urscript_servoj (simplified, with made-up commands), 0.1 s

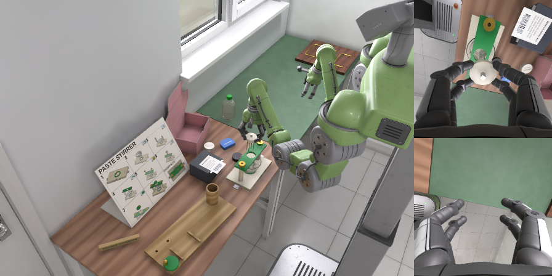R joints 45 -11 47 97 63 -151 90, 386 -501 269, 24 -24 -94, 27 -91 30, 66, tips 19 -41 147, 18 41 147, -18 41 147, -18 -41 146. L joints -36 11 46 59 114 155 -15, 473 -88 219, 0 0 -100, 97 26 0, 32, tips 19 24 146, 18 -24 146, -18 -24 146, -18 24 146. Torso joints 793. Base. Camera -28 1017 1275, 41 -62 -67, -83 -56 0
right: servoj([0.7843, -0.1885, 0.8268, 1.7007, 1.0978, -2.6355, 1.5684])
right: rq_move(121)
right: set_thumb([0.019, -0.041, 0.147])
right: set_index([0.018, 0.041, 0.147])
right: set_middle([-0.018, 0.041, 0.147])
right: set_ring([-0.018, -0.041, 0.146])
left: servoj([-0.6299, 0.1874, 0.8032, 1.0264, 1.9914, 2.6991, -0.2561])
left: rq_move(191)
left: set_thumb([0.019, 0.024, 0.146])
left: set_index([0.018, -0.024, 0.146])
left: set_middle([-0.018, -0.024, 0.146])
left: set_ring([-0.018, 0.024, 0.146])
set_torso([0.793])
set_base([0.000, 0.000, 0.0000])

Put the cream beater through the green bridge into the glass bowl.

right: servoj([0.7840, -0.1871, 0.8199, 1.7042, 1.0924, -2.6294, 1.5634])
right: set_thumb([0.019, -0.041, 0.146])
right: set_middle([-0.018, 0.042, 0.147])
left: servoj([-0.6372, 0.1392, 0.8127, 1.0453, 2.0331, 2.6519, -0.2067])
left: rq_move(220)
left: set_thumb([0.019, 0.006, 0.140])
left: set_index([0.018, 0.001, 0.137])
left: set_middle([-0.018, 0.001, 0.136])
left: set_ring([-0.018, -0.001, 0.137])
set_torso([0.794])
set_base([0.000, 0.000, -0.0001])
